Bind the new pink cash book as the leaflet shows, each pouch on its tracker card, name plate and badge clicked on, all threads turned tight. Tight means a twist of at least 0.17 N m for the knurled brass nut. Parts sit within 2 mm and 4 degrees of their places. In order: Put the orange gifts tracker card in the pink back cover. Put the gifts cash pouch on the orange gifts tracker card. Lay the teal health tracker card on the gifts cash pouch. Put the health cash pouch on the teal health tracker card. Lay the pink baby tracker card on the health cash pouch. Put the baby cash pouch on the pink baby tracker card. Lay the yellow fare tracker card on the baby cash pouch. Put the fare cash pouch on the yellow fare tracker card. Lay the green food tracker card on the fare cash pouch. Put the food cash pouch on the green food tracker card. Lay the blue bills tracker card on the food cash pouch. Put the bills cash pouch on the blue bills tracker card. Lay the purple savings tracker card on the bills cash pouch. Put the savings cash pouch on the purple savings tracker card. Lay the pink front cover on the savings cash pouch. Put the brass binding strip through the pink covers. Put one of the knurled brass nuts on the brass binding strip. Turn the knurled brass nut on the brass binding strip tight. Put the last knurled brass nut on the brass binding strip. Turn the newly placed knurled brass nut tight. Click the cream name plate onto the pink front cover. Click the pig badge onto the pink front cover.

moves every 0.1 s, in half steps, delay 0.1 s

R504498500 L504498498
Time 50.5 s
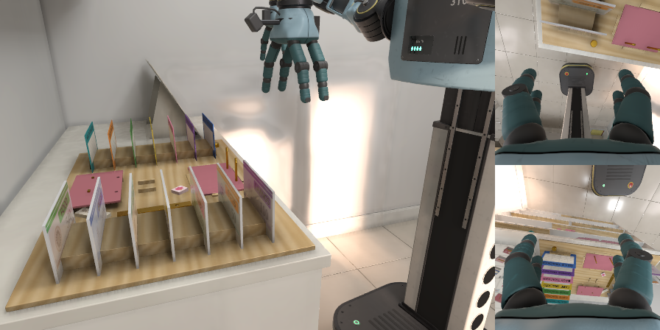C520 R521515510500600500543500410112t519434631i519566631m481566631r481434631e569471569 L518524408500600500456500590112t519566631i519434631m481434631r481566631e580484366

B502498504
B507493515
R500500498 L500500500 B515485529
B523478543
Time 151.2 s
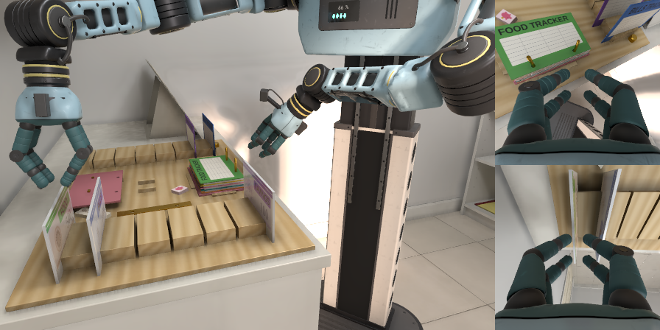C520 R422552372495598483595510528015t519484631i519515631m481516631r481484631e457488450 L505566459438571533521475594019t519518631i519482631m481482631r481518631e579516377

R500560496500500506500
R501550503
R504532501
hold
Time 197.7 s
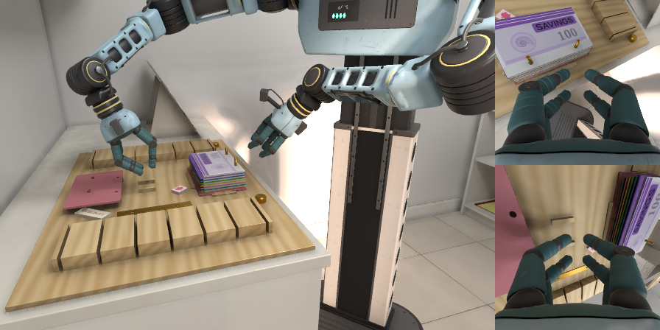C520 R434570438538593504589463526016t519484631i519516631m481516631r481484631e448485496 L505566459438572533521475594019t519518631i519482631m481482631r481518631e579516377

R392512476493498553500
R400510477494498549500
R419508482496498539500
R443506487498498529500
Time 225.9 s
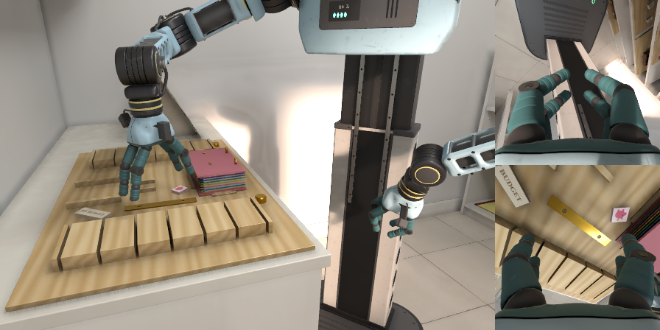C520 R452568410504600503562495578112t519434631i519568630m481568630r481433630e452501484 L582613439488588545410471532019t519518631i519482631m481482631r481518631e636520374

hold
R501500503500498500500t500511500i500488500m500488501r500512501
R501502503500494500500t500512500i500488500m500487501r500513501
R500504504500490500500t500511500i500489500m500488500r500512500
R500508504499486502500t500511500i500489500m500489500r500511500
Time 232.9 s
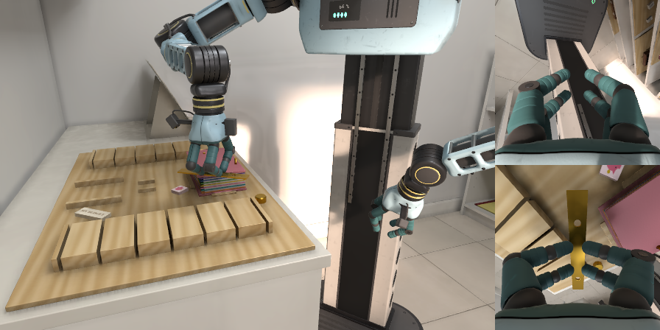C520 R479568412500600500532500595010t519487609i519513609m481513609r481487608e454505484 L582613439488588545410471532019t519518631i519482631m481482631r481518631e636520374

hold
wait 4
R499500502
hold
hold
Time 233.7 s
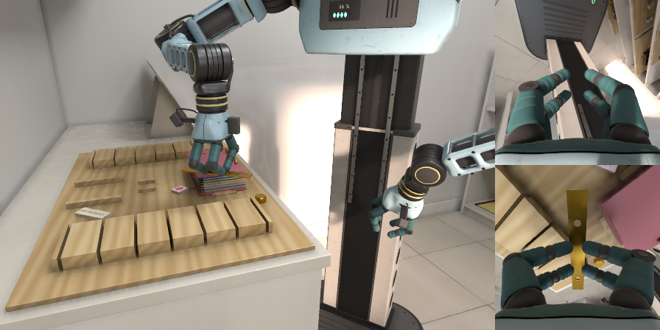C520 R480568412501600500534500594010t519487609i519513609m481513609r481487608e454505484 L582613439488588545410471532019t519518631i519482631m481482631r481518631e636520374

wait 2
R502488501e499488497 L502490501e500490500
R502472501r500503498e499472497 L502472501e500474500
R502452501e499456497 L502454501e501456498
R501440503e498448499 L501440503e503446499
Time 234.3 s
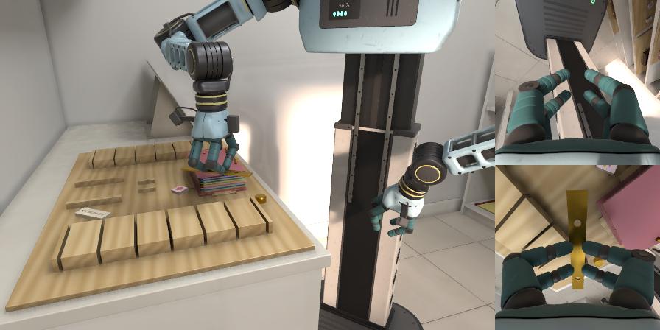C520 R480566412501600500534500594010t519487609i519513609m481513609r481487608e454504484 L582612438488588545410471532019t519518631i519482631m481482631r481518631e636519374

R501436503e498444499 L501438503e503444499
R501440503e500446500 L499442502e501444498
R502450501e501448498 L500450500e497448501
R502466501e503458499 L500466500e493458502
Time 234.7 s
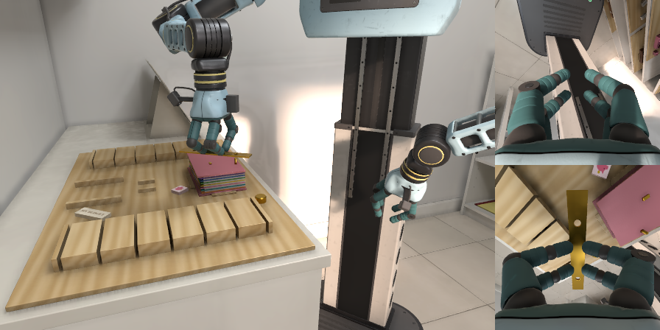C520 R480555412501600500534500594010t519487609i519513609m481513609r481487608e454493484 L582601439488588545410471532019t519518631i519482631m481482631r481518631e637507374

hold
hold
hold
hold
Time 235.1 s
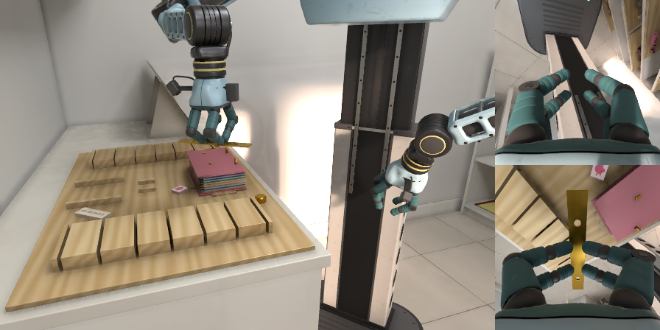C520 R480552412501600500534499594010t519487609i519513609m481513609r481487608e454489484 L582598439488588545410471532019t519518631i519482631m481482631r481518631e636504374

B500500499
B500500491
B500500478
B500500463
B500499450
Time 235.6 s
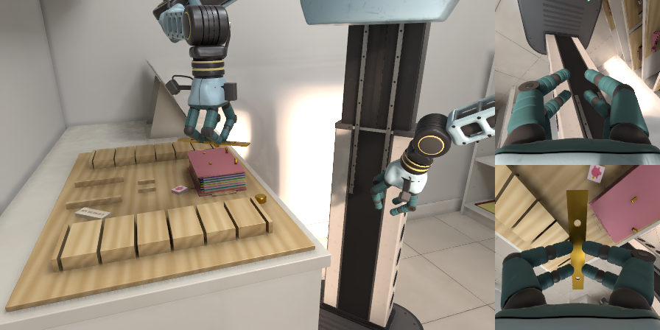C520 R479552415500600500537500593010t519487609i519513609m481513609r481487608e455489487 L581598438489588545411471535019t519518631i519482631m481482631r481518631e633504372

B501499439
B501499432
B500499428
B500499426
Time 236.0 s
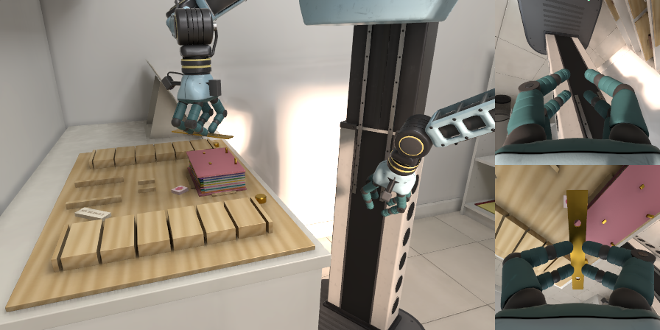C520 R470552435501600500555500584010t519487609i519513609m481513609r481487608e462489514 L575598437498588547420471552019t519518631i519482631m481482631r481518631e610504361

B501500428
B501500433
L502500500 B500499442
B500499453
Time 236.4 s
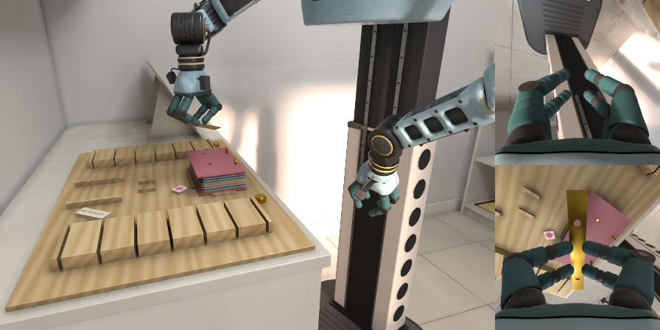C520 R466552457501600500571500570010t519487609i519513609m481513609r481487608e474489535 L569598438508588546432471568019t519518631i519482631m481482631r481518631e588504356

B500500467
B500500481
hold
hold
